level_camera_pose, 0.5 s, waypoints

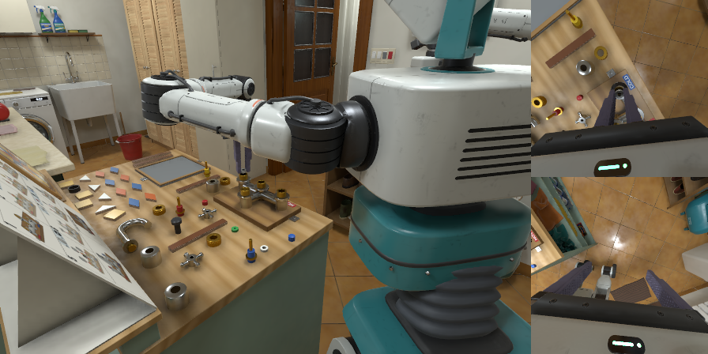R 456 221 852, 0 100 0, 98 0 18, 128. L -80 383 894, -4 99 10, 94 0 35, 19. Base. Camera 481, -1 42 91, 100 2 0
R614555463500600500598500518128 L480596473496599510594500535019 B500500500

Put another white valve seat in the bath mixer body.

L480597474496599510594500535011
